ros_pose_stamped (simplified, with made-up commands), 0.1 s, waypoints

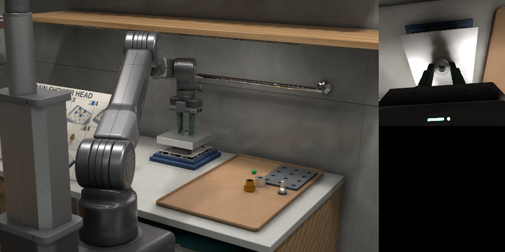R 746 226 106, 0 0 -100, 1 -100 0, 36. Base. Camera -892 -849 677, 81 52 -27, 55 -84 1
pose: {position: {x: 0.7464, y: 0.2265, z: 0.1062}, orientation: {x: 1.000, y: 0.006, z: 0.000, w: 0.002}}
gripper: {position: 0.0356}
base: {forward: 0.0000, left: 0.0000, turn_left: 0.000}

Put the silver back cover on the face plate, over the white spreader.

pose: {position: {x: 0.7466, y: 0.2272, z: 0.1030}, orientation: {x: 1.000, y: 0.006, z: -0.001, w: 0.001}}
gripper: {position: 0.0005}
base: {forward: 0.0001, left: 0.0000, turn_left: 0.001}
